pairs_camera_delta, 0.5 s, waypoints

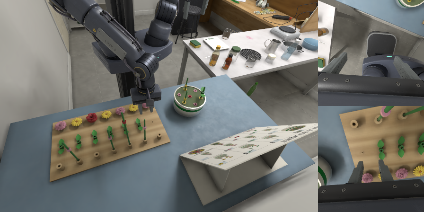R -56 18 666, -6 64 76, -96 18 -23, 35. L 175 -456 763, -6 64 77, -81 42 -41, 110. Camera 632, 6 -64 -76

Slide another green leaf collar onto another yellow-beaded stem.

R: position x=-35 y=+33 z=+18 rotation rx=+0.3 ry=-2.8 rz=-2.8 | L: position x=+0 y=+0 z=+0 rotation rx=+0.0 ry=+0.1 rz=+0.0
